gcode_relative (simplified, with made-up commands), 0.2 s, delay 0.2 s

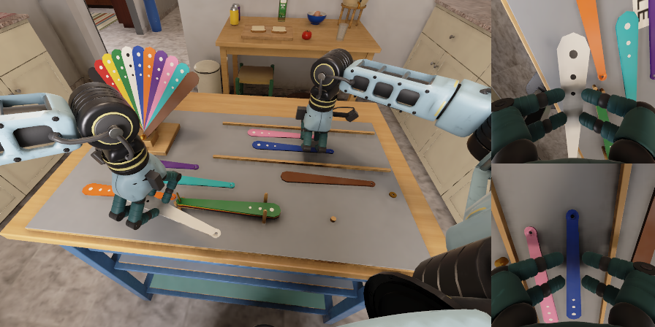R 472 -384 26, 0 0 -100, -85 53 0, 21, tips 19 -19 109, 19 18 109, -19 19 109, -19 -19 109. L 417 35 67, 0 0 -100, 65 -76 0, 18, tips 19 17 109, 19 -17 109, -19 -16 109, -19 16 109. Head -24 48. Camera 125 -33 459, 61 -27 -74, -41 -91 0

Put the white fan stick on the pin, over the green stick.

T1 G91 G1 X0.0 Y0.0 Z0.0 A0.0 B0.0 C0.0 S20.5
T2 G91 G1 X-6.0 Y-20.4 Z-0.1 A-0.3 B0.2 C-19.5 S3.3
